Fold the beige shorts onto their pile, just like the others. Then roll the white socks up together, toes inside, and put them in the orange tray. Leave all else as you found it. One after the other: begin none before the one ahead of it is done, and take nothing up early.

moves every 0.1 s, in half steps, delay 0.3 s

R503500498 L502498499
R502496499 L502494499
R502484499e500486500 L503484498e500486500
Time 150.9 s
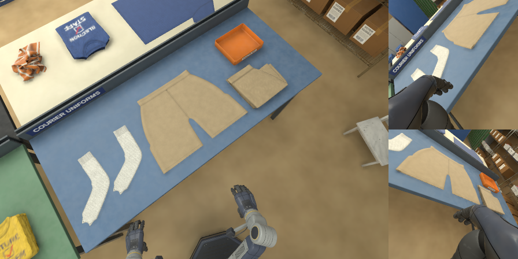C571 R547751249500600500476500597096t515488623i521606624m504606625r487607622l472604602e522746177 L440772213500600500525500403096t515512623i521394624m504394625r487393622l472396602e421769131

R503470498e500472500 L503470498e500472500
R503458498e500462500 L503458498e500462500
R503450498e501454502 L502450499e499454503
R502448499e501452502 L502448499e499452503
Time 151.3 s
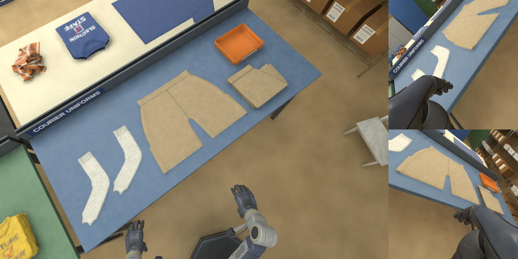C571 R547747249500600500476500597096t515488623i521606624m504606625r487607622l472604602e522743177 L440769213500600500525500403096t515512623i521394624m504394625r487393622l472396602e421765131

R502452499e501456502 L503450498e499454503
R503456498e501458502 L503454498e501458502
R503460498e500460500 L502458499e500460500
R503460498e500462500 L502460499e500462500
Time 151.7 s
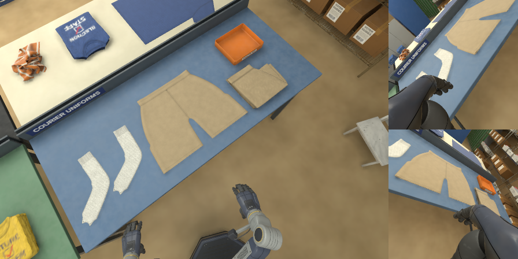C571 R547738249500600500475500597096t515488623i521606624m504606625r487607622l472604602e522735177 L440759213500600500525500403096t515512623i521394624m504394625r487393622l472396602e421758132

R502462499e500462500 L502460499e500464500
R502460499e500460500 L503458498e500462500
R503458498e500460500 L503458498e500460500
R503460498e500462500 L503460498e500462500
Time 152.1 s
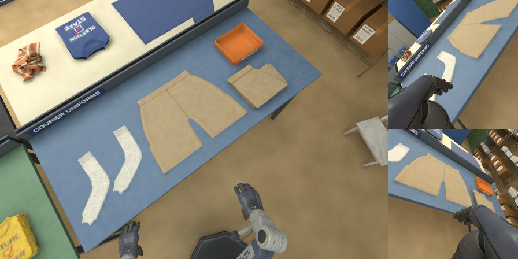C571 R547728249500600500476500597096t515488623i521606624m504606625r487607622l472604602e522724177 L440749213500600500525500403096t515512623i521394624m504394625r487393622l472396602e420746132

R503462498e500464500 L502462499e500464500
R503470498e499470498 L502470499e501470497
R503482498e498480497 L502482499e504480495
hold
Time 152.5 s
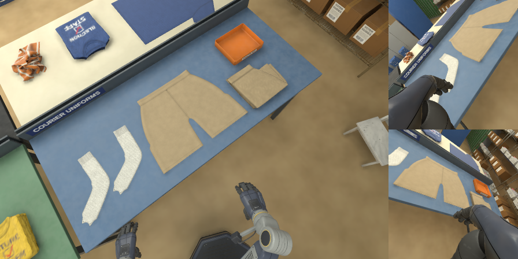C571 R547720249500600500476500597096t515488623i521606624m504606625r487607622l472604602e522717177 L440742213500600500525500403096t515512623i521394624m504394625r487393622l472396602e420740132

R502500499
hold
hold
L503496498
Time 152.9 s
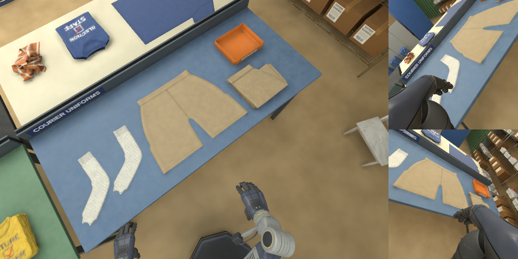C571 R547717249500600500476500597096t515488623i521606624m504606625r487607622l472604602e522713176 L440739213500600500525500403096t515512623i521394624m504394625r487393622l472396602e421735131

B501500500
B506501500
B512502500
B518502500
